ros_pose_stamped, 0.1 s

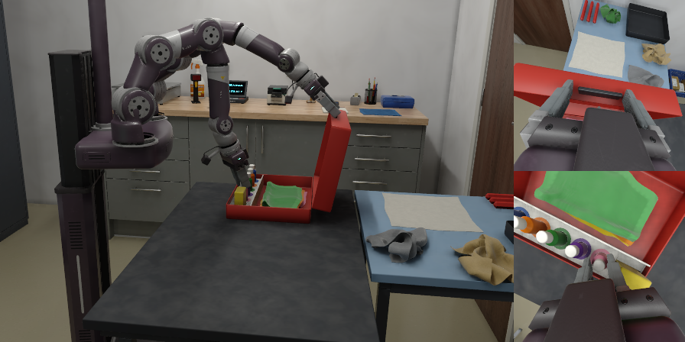R 387 -47 91, 33 15 -93, 40 -92 0, 30. L 688 -38 335, 70 -16 -70, -23 -97 0, 94. Base. Camera 265 -1611 586, 10 96 -28, 99 -10 1
right_pose: {position: {x: 0.3870, y: -0.0471, z: 0.0914}, orientation: {x: -0.962, y: -0.201, z: -0.182, w: 0.039}}
right_gripper: {position: 0.0296}
left_pose: {position: {x: 0.6880, y: -0.0380, z: 0.3345}, orientation: {x: 0.916, y: -0.106, z: 0.385, w: 0.043}}
left_gripper: {position: 0.0940}
base: {forward: 0.0000, left: 0.0000, turn_left: 0.000}

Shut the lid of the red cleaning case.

right_pose: {position: {x: 0.3868, y: -0.0465, z: 0.0995}, orientation: {x: -0.962, y: -0.201, z: -0.183, w: 0.039}}
left_pose: {position: {x: 0.6878, y: -0.0382, z: 0.3346}, orientation: {x: 0.916, y: -0.106, z: 0.385, w: 0.043}}
